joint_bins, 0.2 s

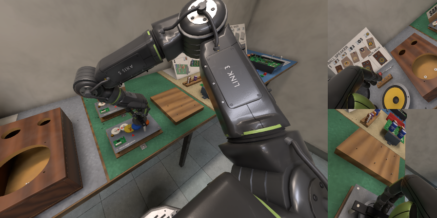R joints 125 13 -124 98 -69 103 -18, 436 -146 84, 1 -4 -100, -7 -100 4, 8, tips 15 35 124, 24 56 126, 6 59 125, -10 43 56, -22 42 51. L joints 39 126 15 112 129 -90 26, 249 347 353, 0 0 -100, -100 0 0, 96, tips 15 12 123, 21 -106 124, 4 -106 125, -13 -107 122, -28 -104 102. Torso joints 277. Base. Head -33 42. Camera 90 -44 433, 62 -40 -67, -54 -84 0

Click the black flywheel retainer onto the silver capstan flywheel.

127 128 128 128 128 128 128 0 128 128 128 128 128 128 128 128 128 128 128 128 128 128 128 128 128 128 128 128 128 128 255 128 128 128 128 128 128 128 128 128 128 128 128 128 128 128 128 128 128 128 128 128
